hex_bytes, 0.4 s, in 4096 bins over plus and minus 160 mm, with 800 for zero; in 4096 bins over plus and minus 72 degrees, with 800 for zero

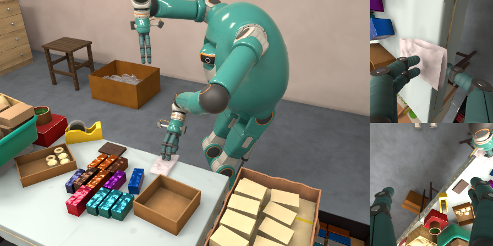R -162 449 1238, 0 100 0, 22 0 -97, 126, tips 0 -75 146, 12 74 147, -12 74 147. L -55 776 976, -22 75 -63, 27 66 70, 38, tips 0 28 145, 12 -27 146, -12 -27 146. Camera 1524, 1 53 84, 100 -1 0

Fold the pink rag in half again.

8008028008008008000008008008008008008008008008008018117B7800800800CCD8007DD7FA80082E7FF8008237FA
